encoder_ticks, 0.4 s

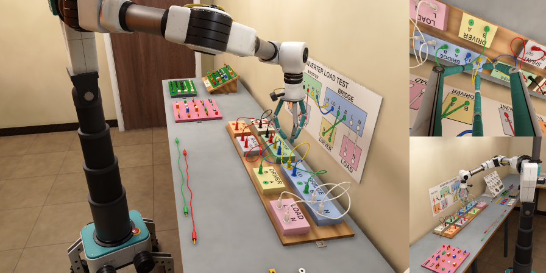R joints 83 58 -103 85 83 -71 -32, 607 -465 173, 4 -6 -100, 48 87 -4, 26, tips 0 -19 200, 17 10 199, -17 10 200. Torso joints 526. Base. Camera -107 -1194 703, 40 79 -47, 89 -46 -2
2990,2707,880,3015,2991,1241,1687,26,0,-19,200,17,10,199,-17,10,200,526,0,0,2048

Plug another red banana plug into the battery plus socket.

3025,2903,862,3278,2935,1193,1744,27,0,-20,200,17,10,199,-18,10,200,525,0,0,2048
